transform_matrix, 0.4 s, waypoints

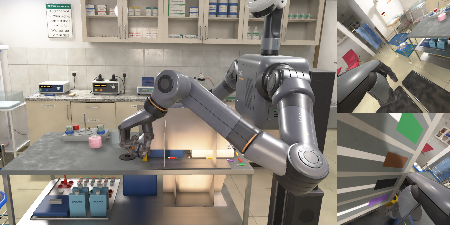R 524 -484 34, 0 0 -100, 76 65 0, 41, tips 17 18 124, 26 75 125, 6 76 125, -13 40 66. L 520 287 361, 1 0 -100, -95 30 -1, 12, tips 17 -27 123, 25 -66 125, 6 -44 75, -13 -40 67. Base. Camera 468 1029 656, -5 -97 -24, -100 5 2
right matrix: -0.645 0.764 0.003 0.524 0.764 0.645 0.000 -0.484 -0.002 0.002 -1.000 0.034; gripper: 0.041; thumb: 0.017 0.018 0.124; index: 0.026 0.075 0.125; middle: 0.006 0.076 0.125; ring: -0.013 0.040 0.066
left matrix: -0.300 -0.954 0.006 0.520 -0.954 0.300 0.003 0.287 -0.005 -0.005 -1.000 0.361; gripper: 0.012; thumb: 0.017 -0.027 0.123; index: 0.025 -0.066 0.125; middle: 0.006 -0.044 0.075; ring: -0.013 -0.040 0.067
base: 0.000 0.000 0.000

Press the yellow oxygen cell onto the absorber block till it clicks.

right matrix: -0.645 0.764 0.003 0.524 0.764 0.645 -0.002 -0.484 -0.004 0.001 -1.000 0.034; gripper: 0.030; thumb: 0.017 0.023 0.124; index: 0.025 0.069 0.125; middle: 0.006 0.069 0.125; ring: -0.013 0.040 0.067
left matrix: -0.304 -0.953 0.006 0.519 -0.953 0.304 0.008 0.287 -0.010 -0.003 -1.000 0.361; gripper: 0.013; middle: 0.006 -0.043 0.073; ring: -0.013 -0.040 0.066
